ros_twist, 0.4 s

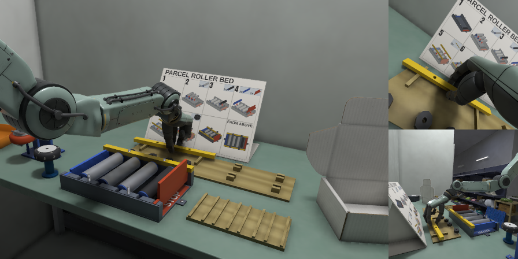R 828 5 853, 14 9 -99, 98 16 15, 14, tips 19 39 149, 31 72 150, 8 72 150, -13 48 77. Camera 15 -529 1283, 81 46 -35, 51 -86 6

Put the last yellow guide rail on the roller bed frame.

twist: {linear: {x: -0.002, y: 0.000, z: 0.062}, angular: {x: 0.00, y: 0.00, z: 0.00}}
gripper: {position: 0.000}
thumb: {thumb_x: 0.000, thumb_y: 0.002, thumb_z: -0.001}
index: {index_x: 0.000, index_y: -0.002, index_z: -0.001}
middle: {middle_x: 0.000, middle_y: -0.002, middle_z: -0.001}
ring: {ring_x: 0.000, ring_y: 0.001, ring_z: -0.009}
